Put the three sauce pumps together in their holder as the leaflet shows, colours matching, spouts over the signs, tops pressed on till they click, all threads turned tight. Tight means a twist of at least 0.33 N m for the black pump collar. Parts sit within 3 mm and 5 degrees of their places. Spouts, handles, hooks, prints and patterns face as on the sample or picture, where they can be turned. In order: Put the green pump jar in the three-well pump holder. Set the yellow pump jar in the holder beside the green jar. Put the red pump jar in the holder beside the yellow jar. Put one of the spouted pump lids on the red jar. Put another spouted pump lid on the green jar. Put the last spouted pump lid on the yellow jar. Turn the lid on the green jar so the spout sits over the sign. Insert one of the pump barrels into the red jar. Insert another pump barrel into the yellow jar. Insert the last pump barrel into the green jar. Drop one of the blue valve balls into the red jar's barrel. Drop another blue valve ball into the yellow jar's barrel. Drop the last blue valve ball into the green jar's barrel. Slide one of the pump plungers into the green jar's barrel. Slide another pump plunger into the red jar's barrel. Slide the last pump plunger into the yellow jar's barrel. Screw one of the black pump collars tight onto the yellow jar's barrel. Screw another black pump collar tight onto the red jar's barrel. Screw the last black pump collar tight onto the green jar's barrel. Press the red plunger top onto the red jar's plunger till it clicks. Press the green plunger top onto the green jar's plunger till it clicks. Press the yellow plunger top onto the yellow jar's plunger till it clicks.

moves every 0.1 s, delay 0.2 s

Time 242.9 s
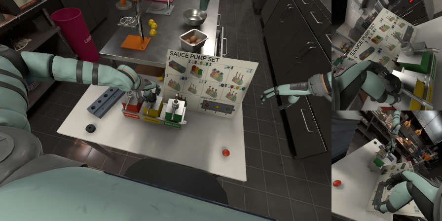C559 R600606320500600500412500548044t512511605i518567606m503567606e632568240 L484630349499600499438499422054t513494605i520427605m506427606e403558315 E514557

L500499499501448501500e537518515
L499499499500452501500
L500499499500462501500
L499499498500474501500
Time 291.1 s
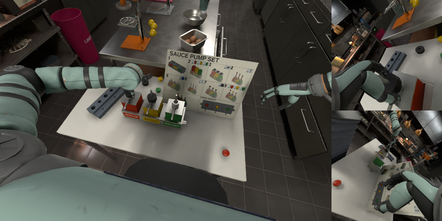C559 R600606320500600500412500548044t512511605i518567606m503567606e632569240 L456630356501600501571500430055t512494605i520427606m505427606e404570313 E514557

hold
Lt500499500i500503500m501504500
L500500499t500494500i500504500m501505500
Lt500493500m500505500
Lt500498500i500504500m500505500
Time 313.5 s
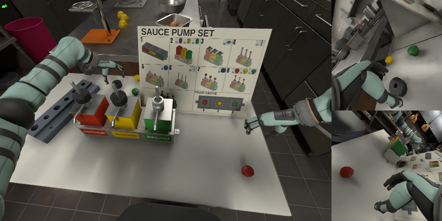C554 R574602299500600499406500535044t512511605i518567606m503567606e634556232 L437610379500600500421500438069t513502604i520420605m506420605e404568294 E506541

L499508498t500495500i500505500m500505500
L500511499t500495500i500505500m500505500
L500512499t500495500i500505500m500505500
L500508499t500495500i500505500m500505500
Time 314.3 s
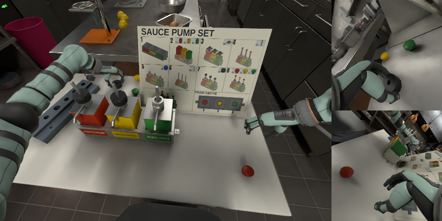C554 R574602299500600499406500535044t512511605i518567606m503567606e634556232 L437617378500600500422500438045t513490604i520432605m505432605e405571294 E506541

Lt500498500i500501500m500501500
Lt500493499i500502500m500502499
Lt501487498i500504499m500504498
Lt501486498i500506499m500506498
Lt501486498i499508499m500508498
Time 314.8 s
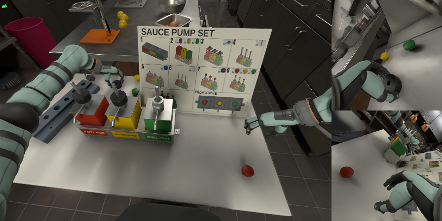C554 R574602299500600499406500535044t512511605i518567606m503567606e634556232 L437617378500600500422500437041t513488604i520434605m505434605e405571294 E506541

Lm500508499
L500497498
L500493498t501486498m500507499
L501488498t501488499i500506500m500506499
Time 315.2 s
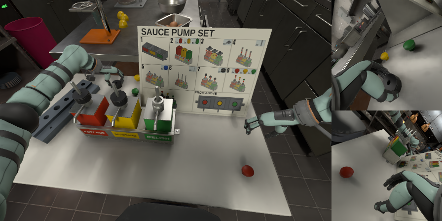C554 R574602299500600499406500535044t512511605i518567606m503567606e634556232 L437617378500600500422500437039t513487604i520435605m505435605e405571294 E506541

L505479493500501500500t501490499i500505500m500505499
L510471486500503500500
L517466479500506500500t501489499
L523464473500509499500t501487499i499506499m500506499
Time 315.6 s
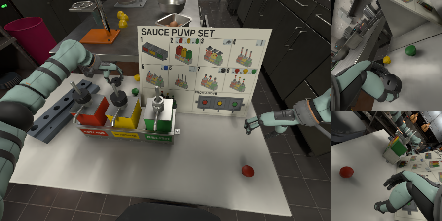C554 R574602299500600499406500535044t512511605i518567606m503567606e634556231 L439610376500600500421500438040t513488604i520435606m505435605e403569293 E506541

L526464469500511499500t501486498i499507499
L528465466500513500500m500507498e492484497
L529466465499514500500
L530466465499514499500
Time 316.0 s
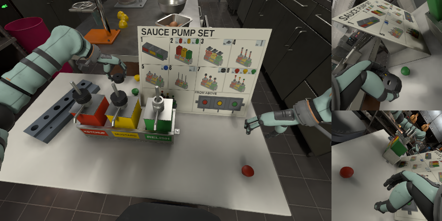C554 R574602299500600499406500535044t512511605i518567606m503567606e634556232 L449595365500600501413500450040t513487605i520435606m506435606e397564290 E506541

L530468466499514499500
L530467466499514499500
L530467466499514500500
L530467465500514500500
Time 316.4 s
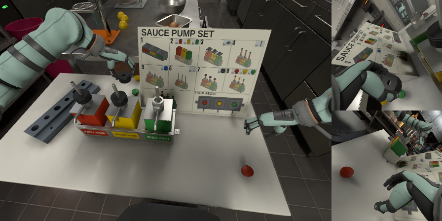C554 R574602300500600499406500535044t512511605i518567606m503567606e634556232 L462582350500600501405500469039t513487605i520435606m506435605e395558290 E506541

L530467465500514499500
L529467465499514499500
L530468465499513500500
L530470465499513500500
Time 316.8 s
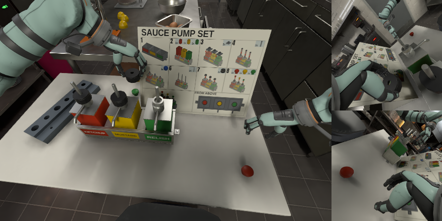C554 R574602300500600499406500535044t512511605i518567606m503567606e634556232 L475568335500600501401500489039t513487605i520435606m506435605e397551293 E506541

L528474467499511499500
L525478470500508499500
L520484475500505499500
L516491480
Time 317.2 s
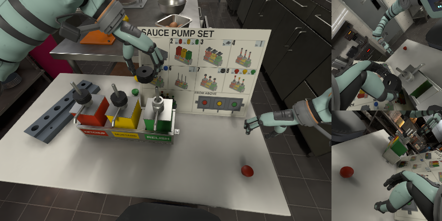C554 R574602300500600499406500535044t512511605i518567606m503567606e634556232 L488556321500600501400500507039t513487605i520435606m506435605e404544297 E506541

L510499487
L505505492500501500500
L501505496
L499503499
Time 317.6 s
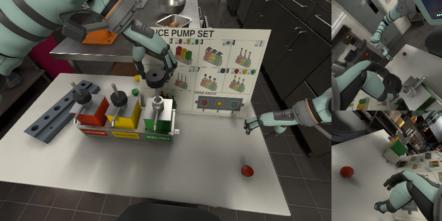C554 R574602300500600499406500535044t512511605i518567606m503567606e634556232 L494554313500600501400500510039t513487605i520435606m506435605e408541299 E506541

L499501499
hold
hold
hold
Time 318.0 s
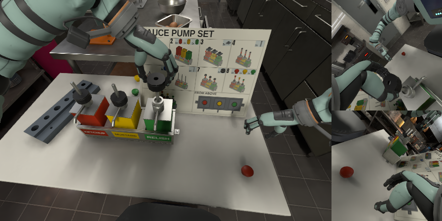C554 R574602300500600499406500535044t512511605i518567606m503567606e634556232 L495556313500600501401500511039t513487605i520435606m506435605e408542299 E506541

R500498499 L499499499
R500496499501500500500
R499494498e499497500 L499499499e501501499
R499492498 L499499499e500499498
R499489498e498495501 L499499499e500498497
R499488499e498494501 Le500498497
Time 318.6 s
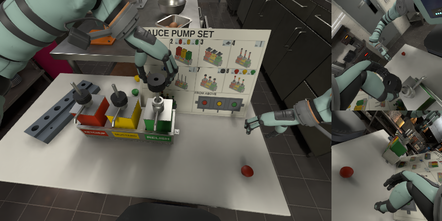C554 R574602300500600500406500535044t512511605i518567606m503567606e634556232 L495557313500600501401500511039t513487605i520435606m506435605e408543299 E506541

R500486500e498491501 Le500496495
R500486499e498491501 L499501499e500496495
R499484498e498489500 Le500495494
R499482498e497488500 Le500495494
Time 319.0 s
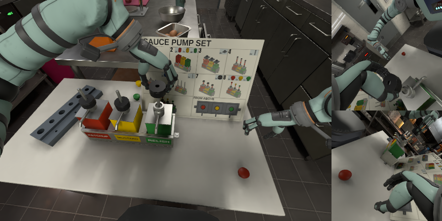C552 R574603303500600500406500535044t512511605i518567606m503567606e634558235 L495563317500600501401500511039t513487605i520435606m506435605e408547301 E506541

R499480499e497486500 Le500494493
R499480499e497486501 Le501494493
R499479499e497485501 Le501493493
R500479499e497484500 Le501493493
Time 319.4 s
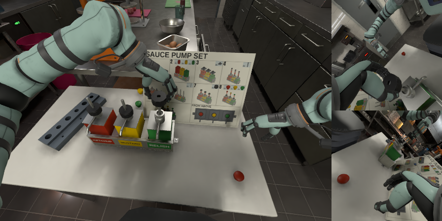C550 R575604308500600500406500535044t512511605i518567606m503567606e634561239 L495572322500600501401500511039t513487605i520435606m506435605e408553303 E506541

R500478500e497483500 Le501493493
R499477499e497482501 Le501493493
R499477499e497482501 Le501493493
R499478499e497483501 Le502493493
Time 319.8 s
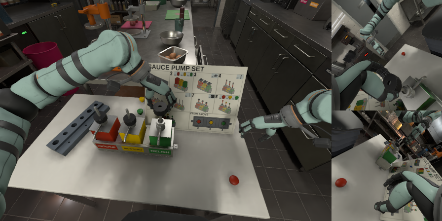C548 R575605313500600500406500535044t512511605i518567606m503567606e633563243 L496582327500600500401500511039t513487605i520435606m506435605e409560305 E506541

R499478499e497483500 Le502493493
R499479499e497482500 Le502492493
R500479499e497482501 L499498499e502492493
R499479499e497483501 L499498499e502492493
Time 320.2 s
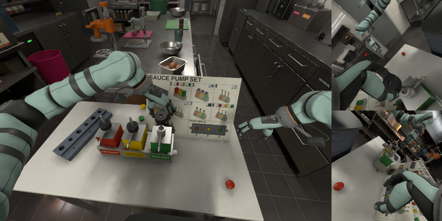C546 R575606317500600500406500535044t512511605i518567606m503567606e633564247 L496592331500600500401500511039t513487605i520435606m506435605e410566306 E506541

R499480499e497483501 Le502492493
R499481499e497482501 Le503492493
R499483499e497483500 Le503491493
R499484499e497484501 Le503491494
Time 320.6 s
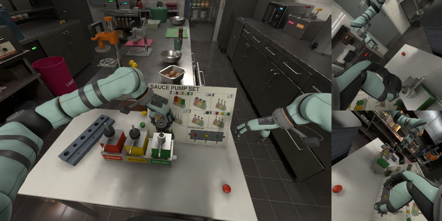C544 R576607321500600500406500535044t512511605i518567606m503567606e632566251 L497602335500600500401500511039t513487605i520435606m506435605e411572306 E506541

R499485499e498486501 Le502493495
R500487499e499489501 L499498499e502495496
R500488499e499491501 Le502496497
R499490499e498493503
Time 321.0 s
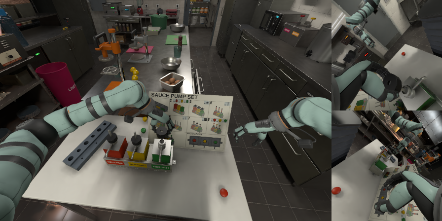C543 R576610324500600500406500535044t512511605i518567606m503567606e631568253 L497612337500600500401500511039t513487605i520435606m506435605e412578306 E506541

R499492499e499494502 Lt502486498i498508499m500506499
R499494499500500500500
R499496499 Lt501487498i499507499m500505499
Lt500490498i499505499m500504499
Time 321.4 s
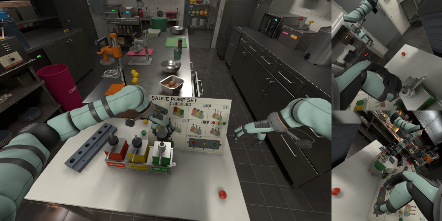C543 R576610325500600500406500535044t512511605i518567606m503567606e631568254 L497615338500600500401500511039t513487605i520435606m506435605e412580306 E506541

hold
hold
hold
L499503499
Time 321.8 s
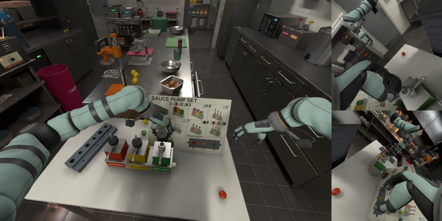C543 R576610325500600500406500535044t512511605i518567606m503567606e631568254 L497615338500600501401500511040t513487604i519435605m506435605e412580306 E506541

L498508500
L498510500
L499512499
L499512499
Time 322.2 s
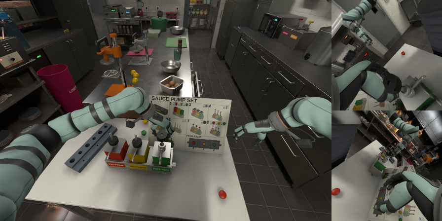C543 R576610325500600500406500535044t512511605i518567606m503567606e631568254 L497617339500600501401500511040t513487604i519435605m506435605e413581306 E506541

L499511499
L499516498
L499520498
L498518499
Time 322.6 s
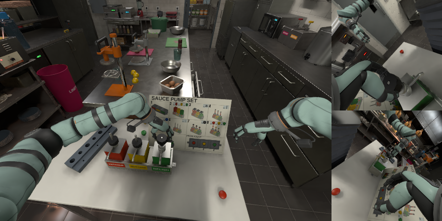C543 R576610325500600500406500535044t512511605i518567606m503567606e631568254 L497623339500600501401500511040t513487604i519435605m506435605e413585304 E506541

L499513499
L499507499
L499503499
hold
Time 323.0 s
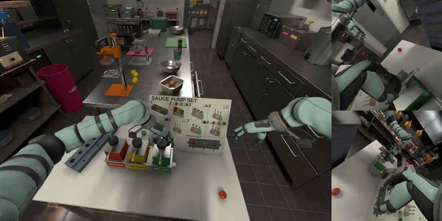C543 R576609325500600500406500535044t512511605i518567606m503567606e631568254 L497632339500600501401500511040t513487604i519435605m506435605e414589302 E506541

L499499499
Lt500487498i500506499m500505499
Lt500489499
L499499499500502500500t500487498
L499499499500511500500t500485498i500507499m500506499
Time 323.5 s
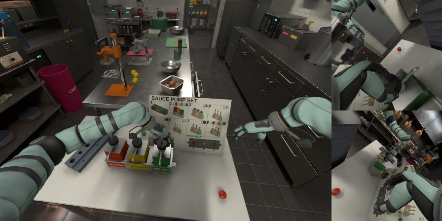C543 R576609325500600500406500535044t512511605i518567606m503567606e631568254 L497633339500600501401500511040t513488604i519435605m505435605e414590302 E506541

L499499499500522500500
L499500498500536500500t500490499i500505499m500504499
L498500498500546500500t501489498i500506499m500505499
L498499498500551500500t501487498m500506499
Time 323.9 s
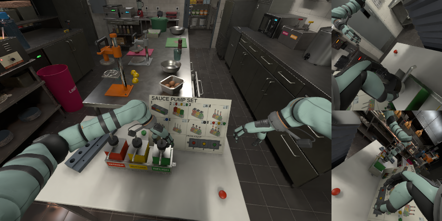C543 R576609325500600500406500535044t512511605i518567606m503567606e631568254 L497633339500600501404500528039t512487604i520435605m506435605e417589304 E506541

L498499498500552500500t502486498i499507499
L498499499500552500500
L498499499501551501500
L498499499501551501500
